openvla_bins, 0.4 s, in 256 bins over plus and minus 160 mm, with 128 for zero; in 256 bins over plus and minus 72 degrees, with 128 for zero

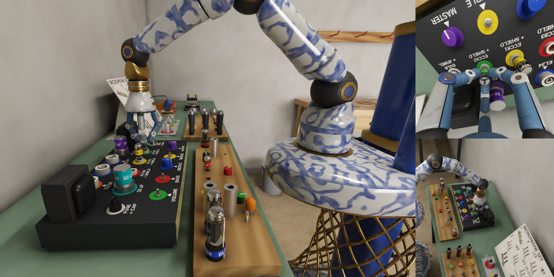R -198 3 656, 0 95 33, -74 22 -64, 19, tips 0 -18 145, 15 8 145, -15 9 146. Base. Camera 318, 1 -95 -32

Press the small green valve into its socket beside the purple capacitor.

128 119 125 128 128 128 56 128 121 129 134 132 129 122 131 128 128 128 128
